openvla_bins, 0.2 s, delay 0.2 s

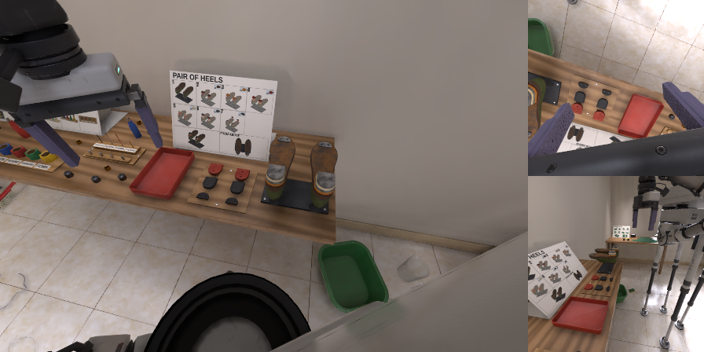R -229 -44 318, 0 65 76, -94 27 -23, 110. Base. Camera 608, 0 -64 -76

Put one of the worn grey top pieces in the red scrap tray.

128 128 128 128 128 128 255 142 159 113
